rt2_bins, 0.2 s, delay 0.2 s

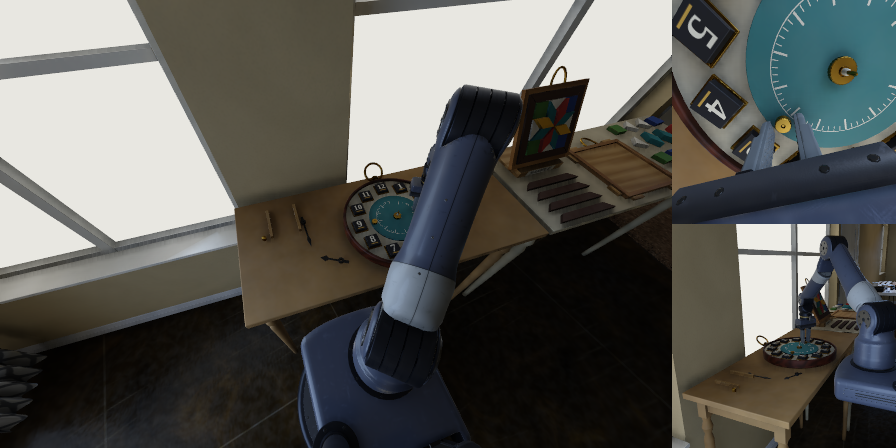R 454 -324 53, 1 1 -100, 48 88 1, 27. Base. Camera 10 130 734, 56 -18 -81, -30 -95 0

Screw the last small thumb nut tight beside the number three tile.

0 128 128 128 128 128 126 255 128 128 128
